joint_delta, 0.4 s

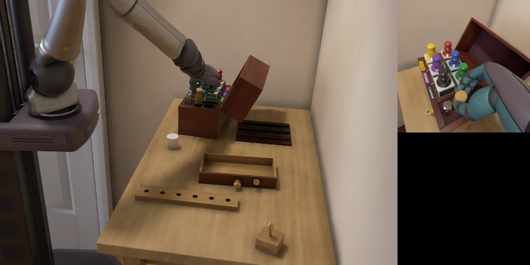R joints 43 36 60 118 33 15 -48, 460 198 149, -21 43 -88, 86 51 5, 17, tips 16 29 124, 24 61 125, 6 61 126, -10 42 56, -22 41 51. Torso joints 666. Base. Camera 443 -1123 667, 1 89 -45, 100 0 3

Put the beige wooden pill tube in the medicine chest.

R505518504504497488488485t501520493i498491497m500488495r500501499l501500501 B500500500
